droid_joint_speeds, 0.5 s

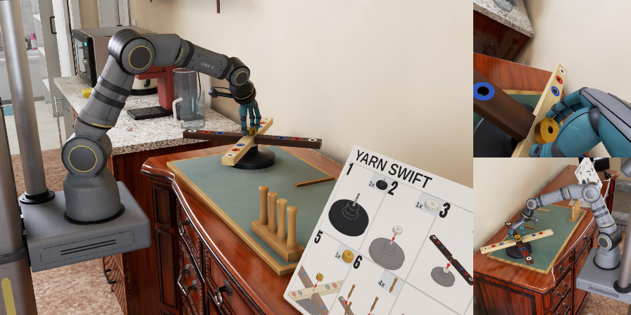R joints 22 21 34 94 10 36 -38, 546 119 111, 0 -2 -100, 78 62 -1, 40, tips 13 13 105, 17 66 106, 3 66 106. Torso joints 592. Base. Camera -118 -1275 565, 38 86 -33, 91 -41 -2

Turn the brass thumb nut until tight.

[-0.32, 0.93, 0.20, -1.37, -0.37, 1.55, -1.35, 0.49, 0.000, 0.000, 0.000, 0.000, 0.000, 0.000, 0.000, 0.000, 0.000, 0.000, 0.000, 0.000, 0.000]
